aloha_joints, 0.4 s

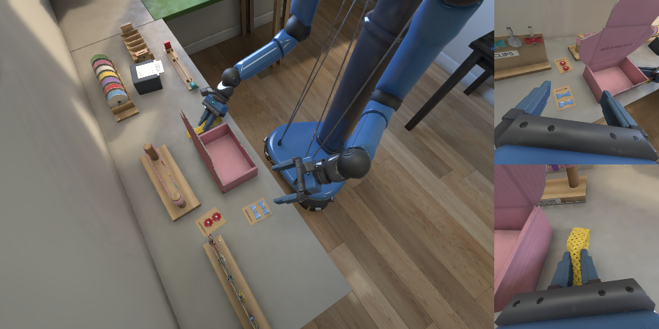R joints -2 -1 82 19 -32 156, 586 -164 798, 76 19 -63, 24 -97 0, 19. L joints 26 -5 114 45 -76 126, 521 263 963, 71 -41 -57, -50 -86 0, 94. Torso joints 723. Base. Camera 734 470 1672, -21 -39 -89, -86 52 -2
[0.455, -0.089, 1.991, 0.778, -1.325, 2.198, 1.00, -0.028, -0.018, 1.432, 0.325, -0.556, 2.724, 0.20, 0.723, 0.000, 0.000, 0.000]

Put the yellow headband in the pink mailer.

[0.454, -0.085, 1.985, 0.777, -1.325, 2.199, 1.00, -0.028, -0.011, 1.412, 0.328, -0.542, 2.722, 0.16, 0.723, 0.000, 0.000, 0.000]
